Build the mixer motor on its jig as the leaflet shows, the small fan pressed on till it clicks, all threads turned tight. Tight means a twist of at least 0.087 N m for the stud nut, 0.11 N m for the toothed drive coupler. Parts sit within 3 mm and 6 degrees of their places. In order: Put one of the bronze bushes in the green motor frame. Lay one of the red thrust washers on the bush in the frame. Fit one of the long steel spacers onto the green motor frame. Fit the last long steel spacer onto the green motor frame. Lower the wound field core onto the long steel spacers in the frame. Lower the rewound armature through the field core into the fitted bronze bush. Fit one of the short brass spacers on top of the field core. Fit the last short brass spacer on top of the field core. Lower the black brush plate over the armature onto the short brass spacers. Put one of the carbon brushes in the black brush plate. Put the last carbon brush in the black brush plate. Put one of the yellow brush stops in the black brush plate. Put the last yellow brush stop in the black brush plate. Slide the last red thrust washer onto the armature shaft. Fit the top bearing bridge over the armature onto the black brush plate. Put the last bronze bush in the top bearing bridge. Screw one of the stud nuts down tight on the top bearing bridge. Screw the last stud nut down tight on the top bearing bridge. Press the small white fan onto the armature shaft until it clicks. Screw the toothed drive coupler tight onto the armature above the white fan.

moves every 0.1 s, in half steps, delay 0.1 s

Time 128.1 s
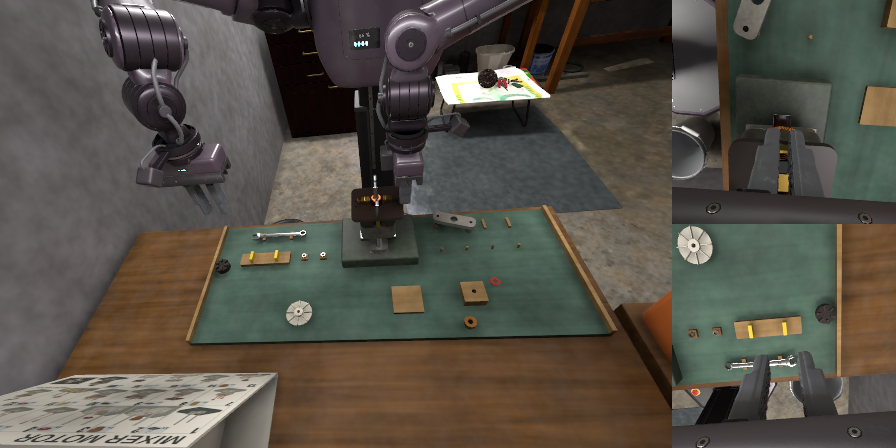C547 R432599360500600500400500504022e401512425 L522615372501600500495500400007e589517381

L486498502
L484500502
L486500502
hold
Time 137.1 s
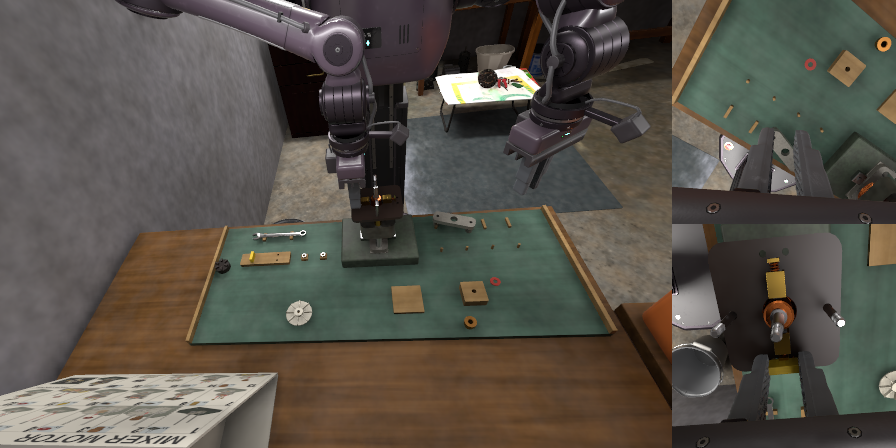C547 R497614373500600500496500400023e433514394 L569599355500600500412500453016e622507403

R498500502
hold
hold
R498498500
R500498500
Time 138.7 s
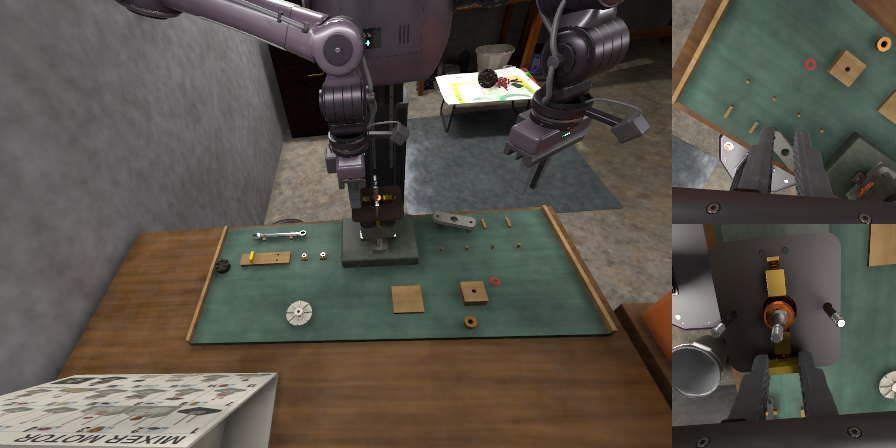C547 R497614373500600500496500400023e433514394 L569599355500600500412500453016e622507403

hold
hold
R500502502
R500506502500500498510
R498504502500500498509
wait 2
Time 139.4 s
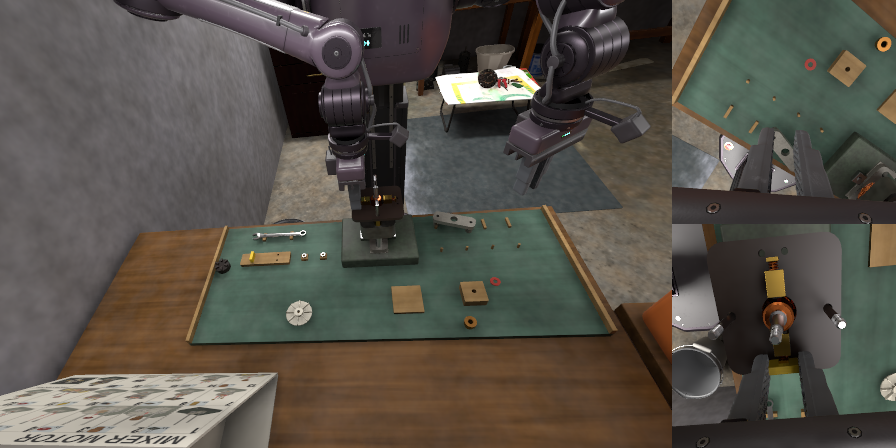C547 R497614372501600501496501400033e432515394 L569599355500600500412500453016e622507403

R498496502
R496476502
R490456502
R458454499
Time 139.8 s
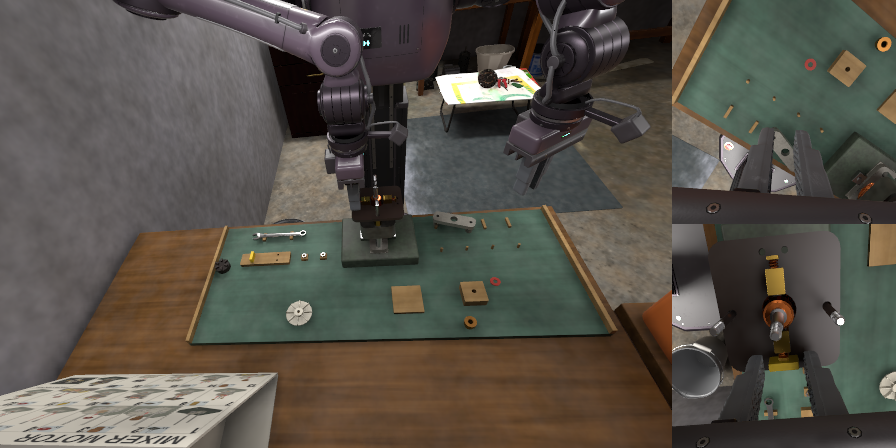C547 R496611372501600500496500400032e430512396 L569599355500600500412500453016e622507403

R424466495
R406482493e435492547
R402498491500500502506
R408522493
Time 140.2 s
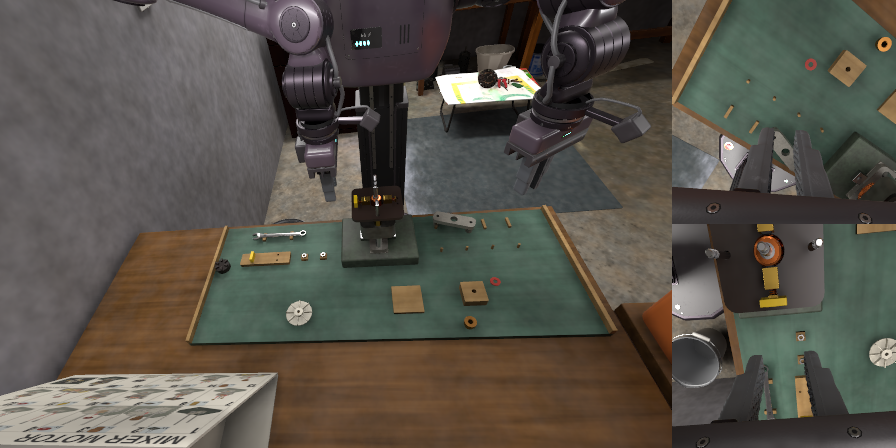C547 R480605371501600500496500400032e417511406 L569599355500600500412500453016e622507403

R416544493
R422556495
R424560495
R424560495
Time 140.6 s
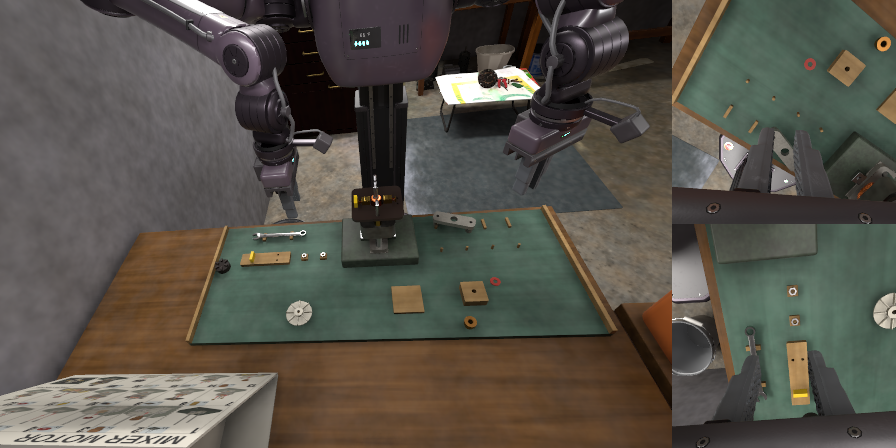C547 R463614370500600501497501400038e409516411 L569599355500600500412500453016e622507403

R424560495498500500500e464548524
R424558495e464558526
R424558495e472550524
R430556495e478546522
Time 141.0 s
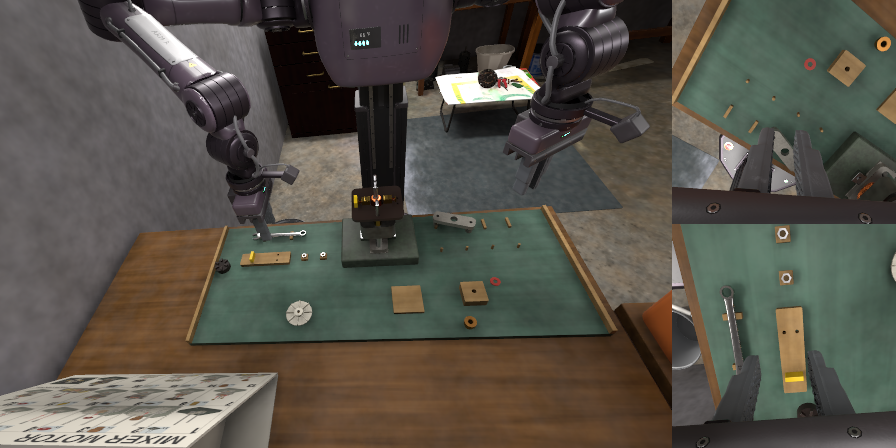C547 R446627368500600500497500400038e400527418 L569599355500600500412500453016e623507403

R438550497e486540514
R460542498e496526502
R482534500e500518496
R496518500e502514494
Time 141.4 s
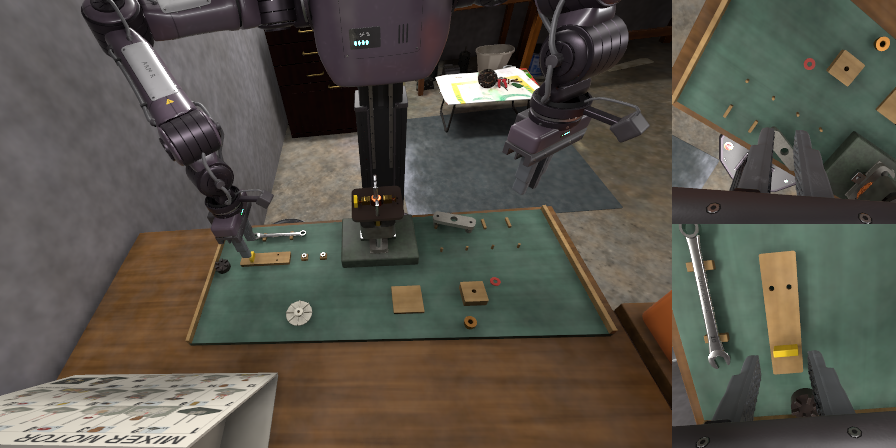C547 R432639367500600500497500400038e396535422 L569599355500600500412500453016e622507403

Re502506496
hold
hold
hold
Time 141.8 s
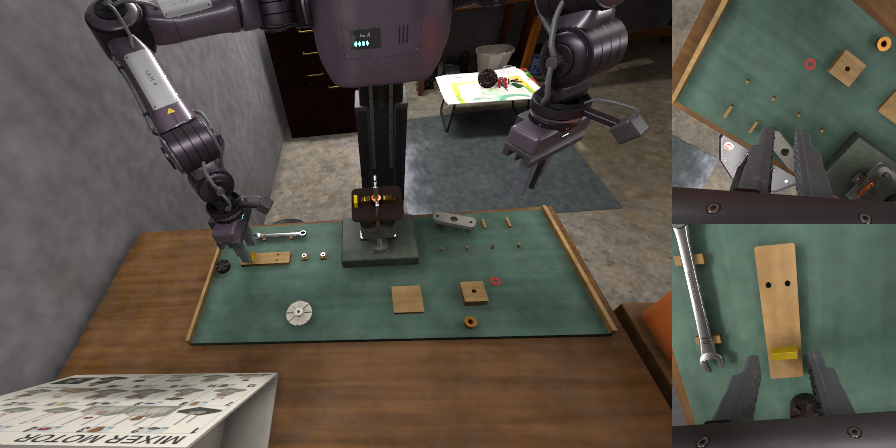C547 R432642367500600500497500400038e396537422 L569599355500600500412500453016e622508403

hold
R502514502
R502526502
R502524502
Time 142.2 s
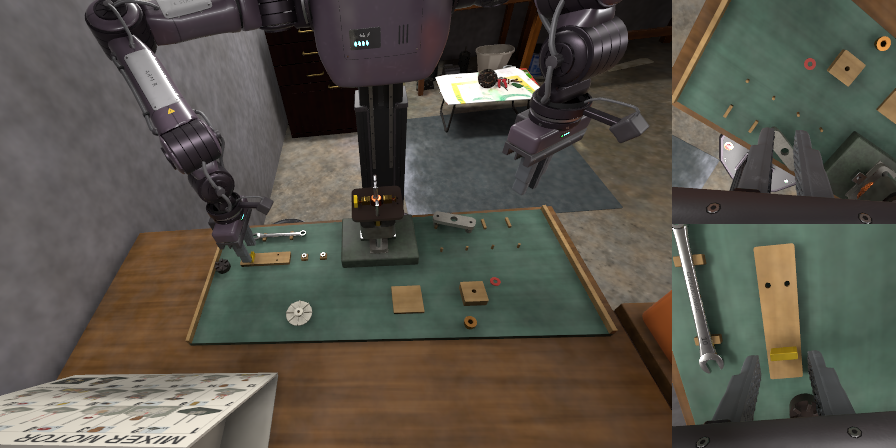C547 R432644367500600500497500400038e397538421 L569599355500600500412500453016e622507403

R502518502
R502510502
hold
hold
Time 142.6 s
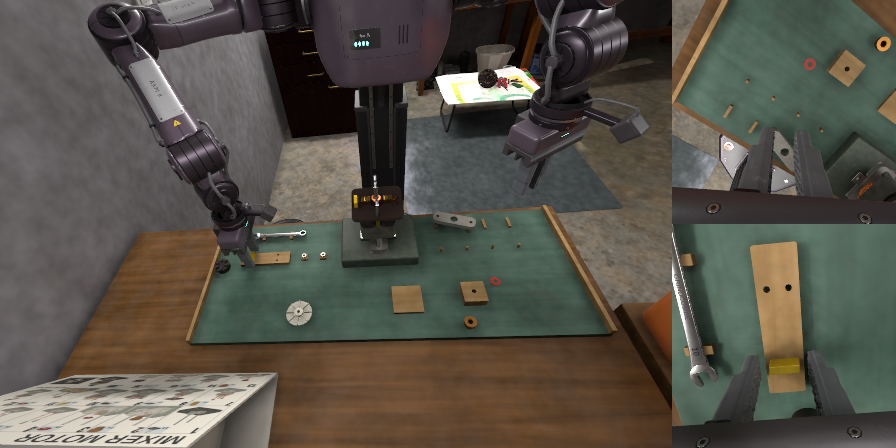C547 R432647367500600500497500400038e397539420 L569599355500600500412500453016e622507403

R500498502500500500481
hold
hold
hold
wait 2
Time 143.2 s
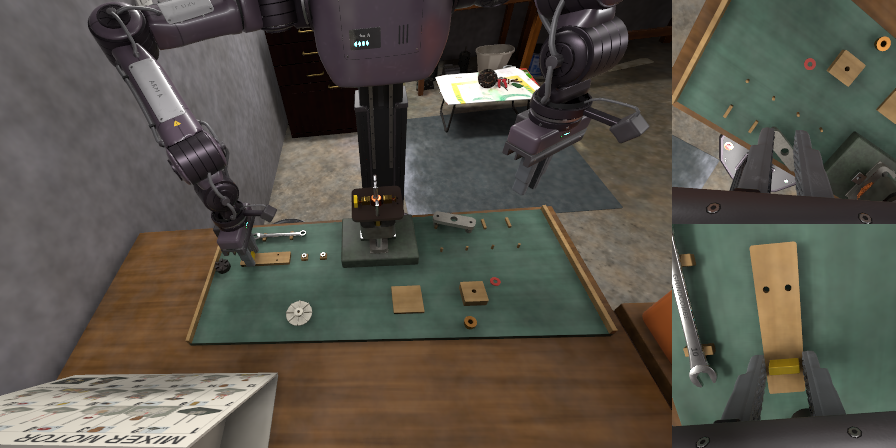C547 R432647367500600500497500400023e397539420 L569599355500600500412500453016e622507403

hold
hold
R500498502500500500495
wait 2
R512476502 L518500502
R526454504 L534500502
R556440507 L546498503
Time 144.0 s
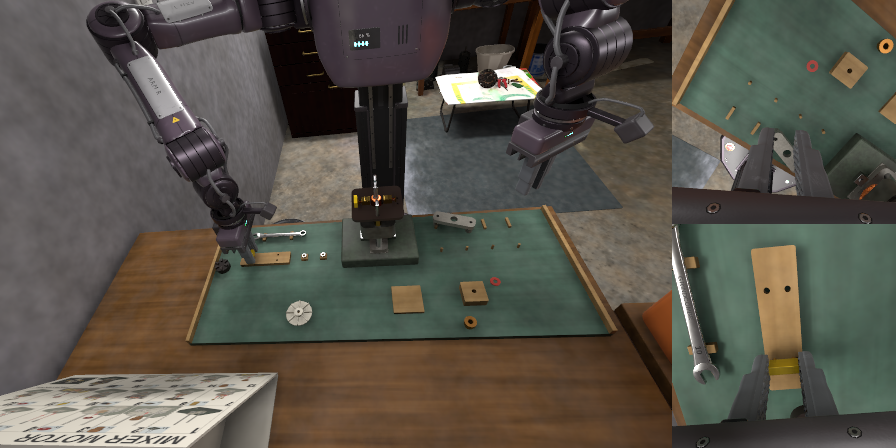C547 R434644367500600500496500400023e397538420 L571599355500600500412500453016e623508404

R576436509 L550498503
R584434507 L542500501
R584436507 L528500502
R584438507e537468458 L514500502
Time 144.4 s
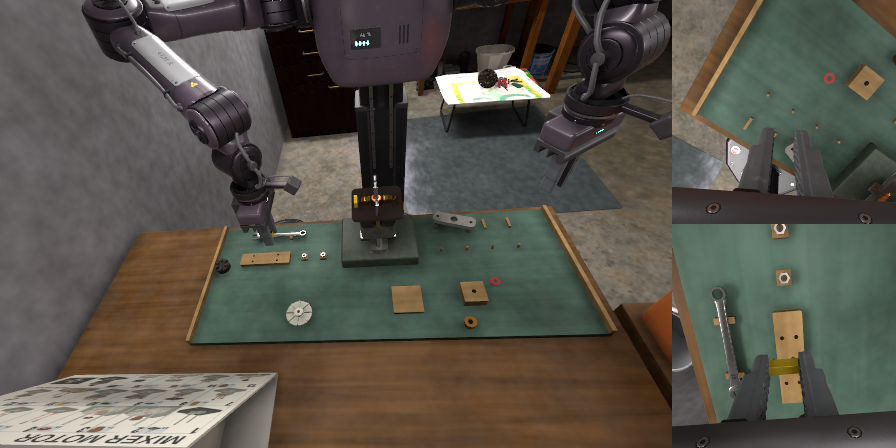C547 R450630368500600500497500400023e400534416 L581599355499600500412500453016e629510408

R584440509e545454455
R586440509e551444457
R588442509e562440459
R588442509e564448463
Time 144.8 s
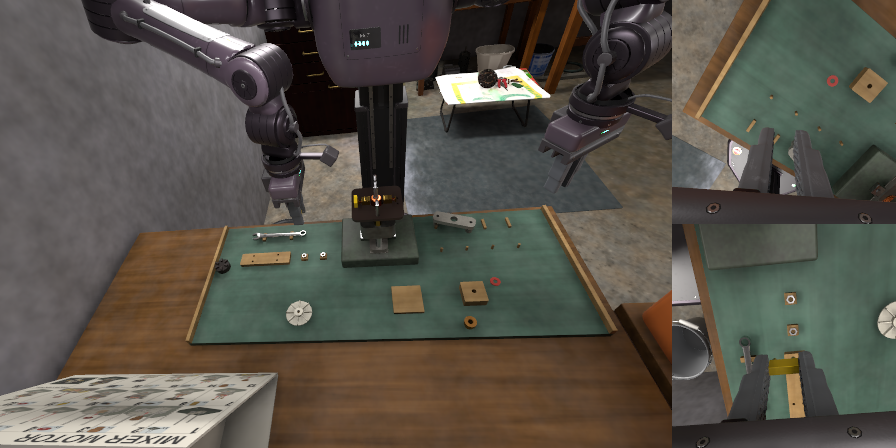C547 R472615369500600500496500400023e413520405 L582599355500600500412500453016e629510409

R588442509e566450469
R588444509e570448473
R588444509e572452477
R588444509e576448487
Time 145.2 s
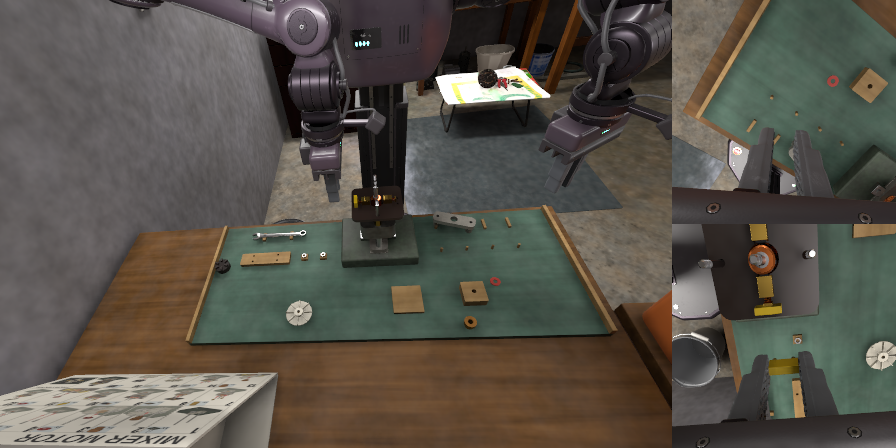C547 R492602370500600500497500400023e428509399 L582599355500600500412500453016e629510409

R588448509e578456489
R592464509e578478483
R590488509
R566532507
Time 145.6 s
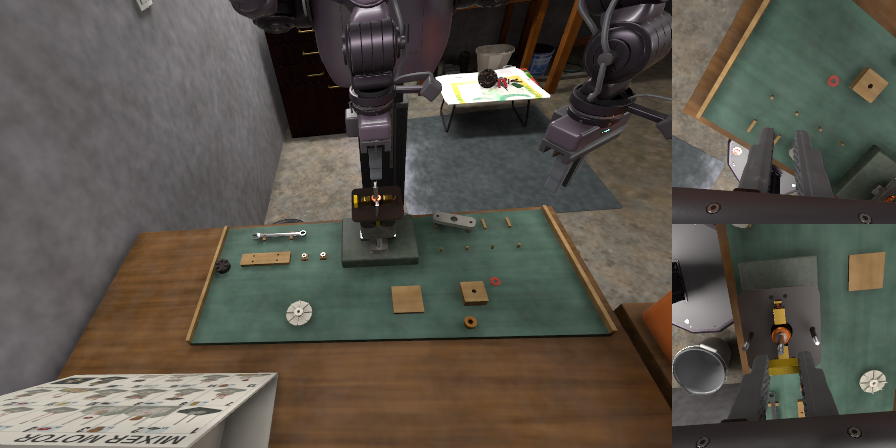C547 R513595372499600500497500400023e446503395 L582599355500600500412500453016e629510409

R538566506
R514566502
R500546502
R496524504
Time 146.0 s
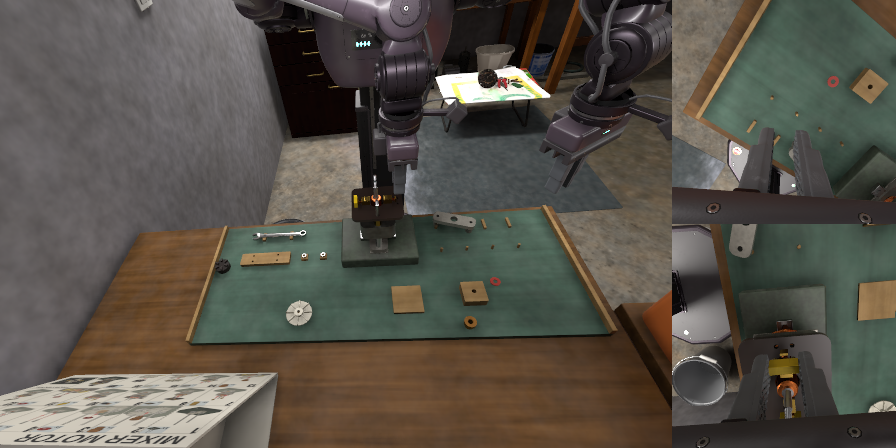C547 R518608372500600501496501400023e452510390 L582599355500600500412500453016e629510409

hold
hold
hold
hold
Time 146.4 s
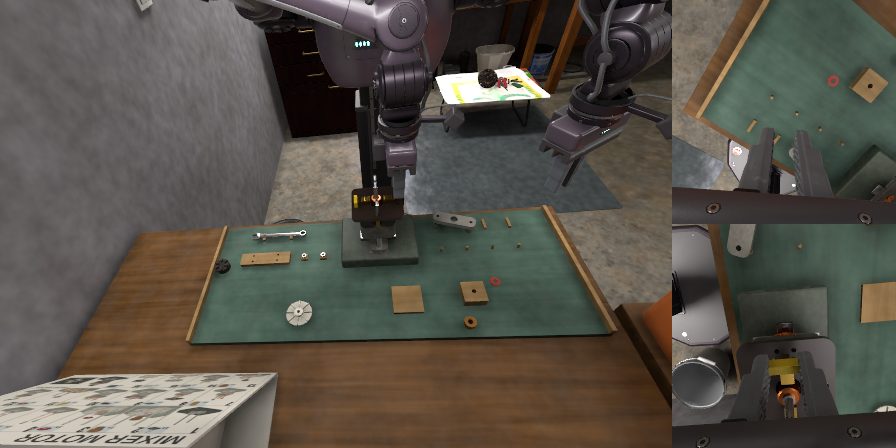C547 R518609372500600500497500400023e452510390 L582599355500600500412500453016e629510409

hold
R496498502 L496496502
R496498502 L496496502
hold
hold
